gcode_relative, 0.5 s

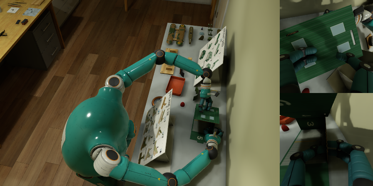R 664 104 38, 28 90 -35, 96 -29 2, 0, tips 0 -6 129, 12 8 130, -12 8 130. L 608 177 116, 0 -60 -80, -60 -64 48, 45, tips 0 32 130, 12 -30 131, -12 -31 131. Base. Camera 244 -774 1393, -2 65 -76, 100 1 -2

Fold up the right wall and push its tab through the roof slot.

T1 G91 G1 X3.1 Y-1.4 Z0.5 A1.5 B3.8 C0.2 S0.0
T2 G91 G1 X-1.4 Y-1.4 Z-3.5 A0.6 B-0.4 C0.0 S45.1
